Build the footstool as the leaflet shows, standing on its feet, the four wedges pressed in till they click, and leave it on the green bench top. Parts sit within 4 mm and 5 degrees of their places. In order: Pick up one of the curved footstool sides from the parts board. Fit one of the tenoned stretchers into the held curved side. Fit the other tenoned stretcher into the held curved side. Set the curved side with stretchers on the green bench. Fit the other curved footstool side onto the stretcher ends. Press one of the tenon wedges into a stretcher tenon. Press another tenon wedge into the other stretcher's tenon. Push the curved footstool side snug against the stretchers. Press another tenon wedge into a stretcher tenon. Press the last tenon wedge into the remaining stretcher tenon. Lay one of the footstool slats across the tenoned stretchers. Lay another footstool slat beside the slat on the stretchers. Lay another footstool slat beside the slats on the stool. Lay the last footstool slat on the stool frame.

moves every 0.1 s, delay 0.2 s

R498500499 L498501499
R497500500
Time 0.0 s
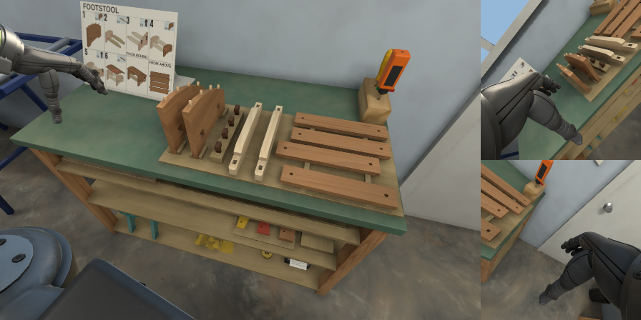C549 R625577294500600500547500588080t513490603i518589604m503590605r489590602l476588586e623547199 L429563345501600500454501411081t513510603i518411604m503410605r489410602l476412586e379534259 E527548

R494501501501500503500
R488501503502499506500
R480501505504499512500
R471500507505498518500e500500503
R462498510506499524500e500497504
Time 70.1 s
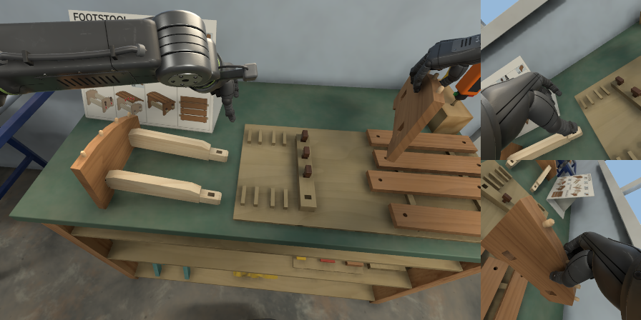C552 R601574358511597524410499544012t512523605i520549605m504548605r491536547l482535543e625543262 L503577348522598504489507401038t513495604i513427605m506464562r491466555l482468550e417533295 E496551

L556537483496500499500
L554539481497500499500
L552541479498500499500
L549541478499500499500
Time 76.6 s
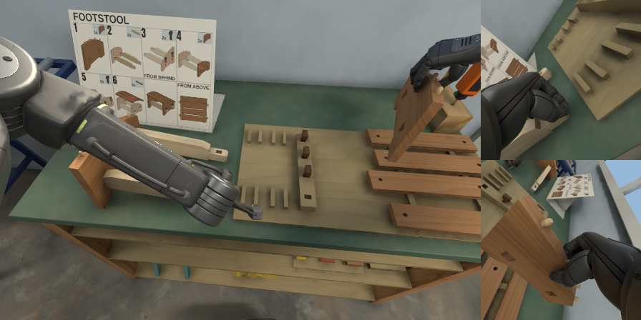C552 R601573358511597524410499544012t513523605i520548606m505548606r491536547l482535543e625543263 L492623321487599502488500401000t513468604i516456606m506464558r492465551l482467547e433536301 E496551

L541470509499500490500r500500502e514492501
L554473514498499486500t500504500e521500504
L561478515498499485500e526507506
L564481515498499485500r500501501e530513507
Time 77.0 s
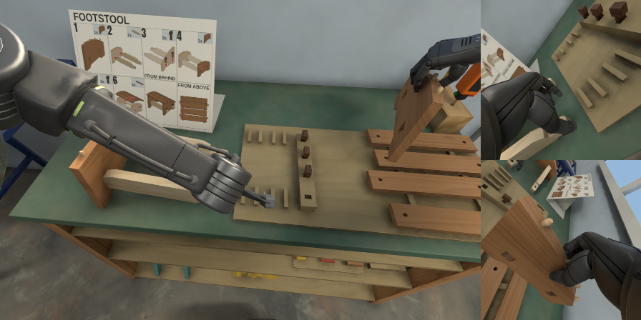C552 R601573358511597524410499544012t513523605i520548606m505548606r491536547l482535543e625543263 L500614322491600501488500401037t512495604i513427606m506464562r492466554l482468550e435531301 E496551

L565484514498499485500i500501500e534516507
L566488514498500485500t501499500e537520506
L565492514499500486500e537530506
L556498513499500488500e531537505
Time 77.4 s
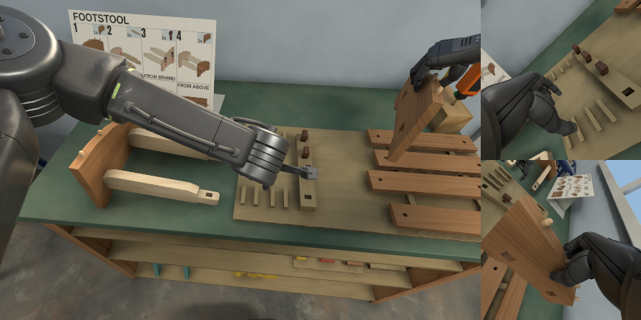C552 R601574358511597524410499544012t513523605i520548606m505548606r491536547l482535543e625543263 L521607328507600498490499401039t512496604i513426606m506464563r492466556l482468550e445532302 E496551

L543502511500499490500e523540504
Rt503521493m499488493 L525504507e516534503
Le508524502
hold
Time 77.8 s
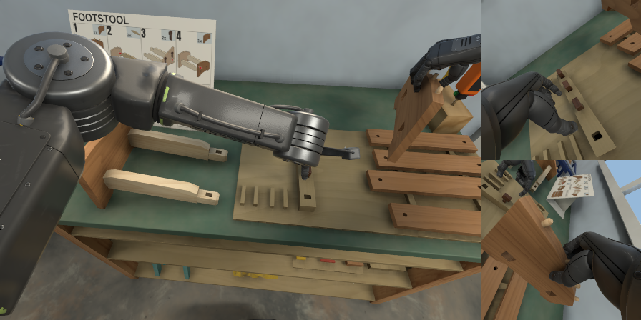C552 R601573358511597524410499544012t513523605i520548606m505548606r491536547l482535543e625543263 L541605332520598496490498401038t513495604i513426606m506464563r492466556l482468550e455540304 E496551

L500502498
hold
hold
L499508499t500495500i500503499e501517501
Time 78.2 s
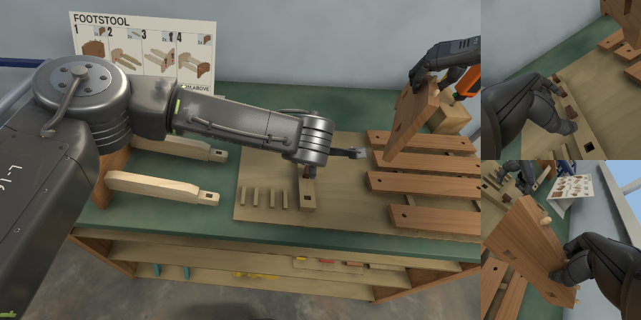C552 R601574358511597524410499544012t514523605i520548606m506548605r491536547l482535543e625543262 L544607334523597497490499400038t513495604i513426606m506464563r492466556l482468550e457545304 E496551

Rt500521493m499489494e491500519 L499514500e500528502
L499519500i500504500e500531500
L499519499t500496500i500506500e499530499
L499515498t500496500e501525499
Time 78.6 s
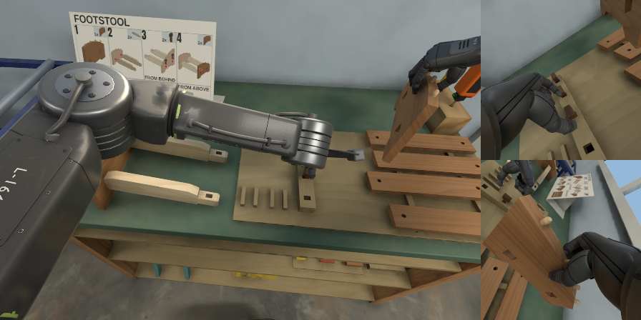C552 R601575358511597524410499544012t514523605i520548606m506548605r491536547l482535543e625543262 L544609334523597497490499401033t513492604i513429605m506464563r492466556l482468550e457548304 E496551

L498511497t500496500i500505500e501521499
L498507498t500496500i500505500e501516499
L499503498500500499500t500496500
Lt500496500i500505500
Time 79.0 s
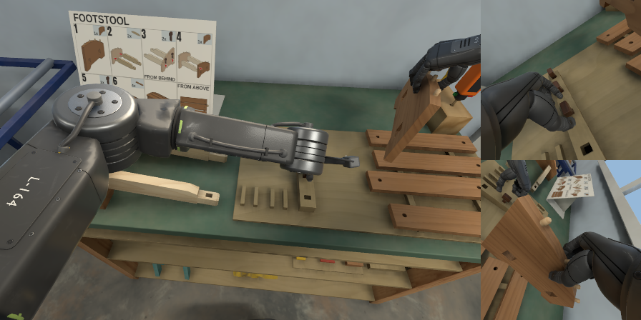C552 R601574358511597524410499544012t514523605i520548606m506548605r491536547l482535543e625543262 L544614334523597497490499401026t513487604i513435605m506464563r492466556l482468550e456555304 E496551

Lt500496500i500504500
Lt500496500i500504500
Lt500496500i500505500
Lt500496500
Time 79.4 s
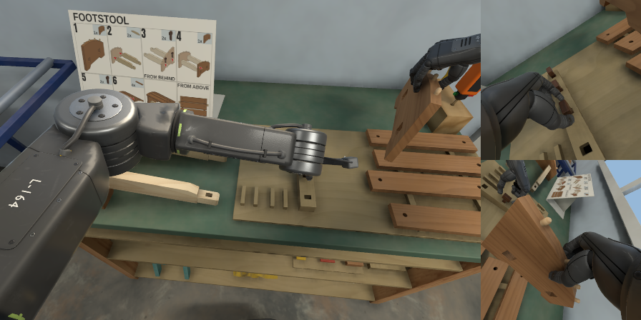C552 R601574358511597524410499544012t514523605i520548606m506548605r491536547l482535543e625543262 L544614334524597497490499401018t513483604i513441605m506464563r492466556l482468550e456556304 E496551

Lt499496500i500505500
Lt499500500i500501500
Lt500494498i501506498m500500499r500500499
Lt501488497i502512496m500500497r500500497l501499498
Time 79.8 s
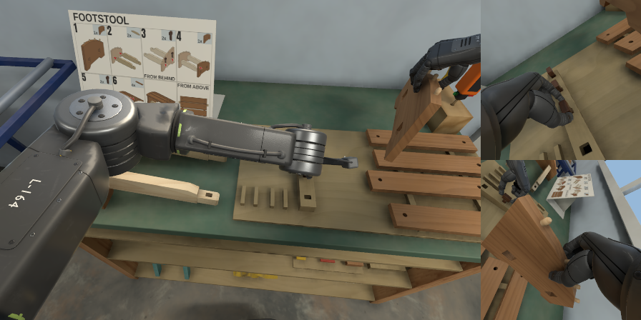C552 R601574358511597524410499544012t514523605i520548606m506548605r491536547l482535543e625543262 L544614334524597497490499401012t513479605i513444606m506464563r492466556l482468550e456556304 E496551

Lt502483495i503516495
Li502515495m500500497r500500497l501500498
Lm500500497l500500498
Lr500500498l500500498
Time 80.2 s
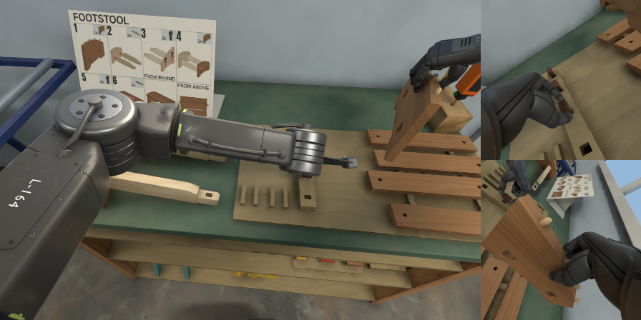C552 R601574358511597524410499544012t514523605i520548606m506548605r491536547l482535543e625543262 L544614334524597497490499401011t513478604i514446605m506463560r492466553l482467548e456556304 E496551

Lm500500497r500500498l500500498
L499497498
L499491498m500500497r500500498l500499498e502504500
Rt499521493i498492497m498489495 L499483498e501501500
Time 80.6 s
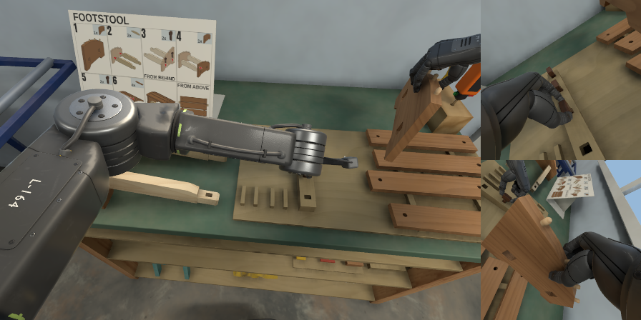C552 R601574358511597524410499544012t514523605i520548606m506548605r491536547l482535543e625543262 L544614334524597497490499401010t513478604i513446605m506463557r492467551l482467546e456556304 E496551

L499474498
L498466497m500499498r500499499l500499499
L497461497
L489457496e490474500
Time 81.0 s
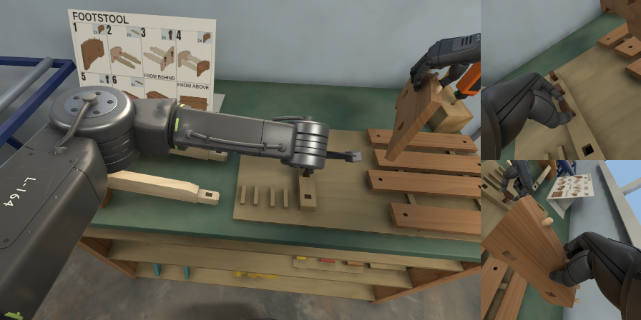C552 R601573358511597524410499544012t513523605i519549606m504548605r491536547l482535543e625543263 L544609334524597497490499401010t513478604i513446605m506463554r492467549l482466544e455555304 E496551

L474454493501501500500r500499499e477456498
L460453492e464445494
L449454493e453451490
L444457495501500500500
